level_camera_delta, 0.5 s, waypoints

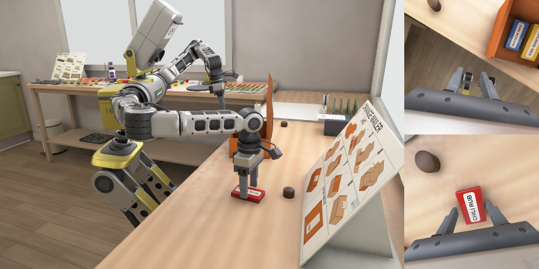R 119 439 762, 0 100 -1, -51 -1 -86, 64. L 84 333 1330, 17 98 -2, -12 0 -99, 40. Base. Camera 466, -1 33 94, 100 4 0

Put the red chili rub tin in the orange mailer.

R500513500500500500497 L500500500
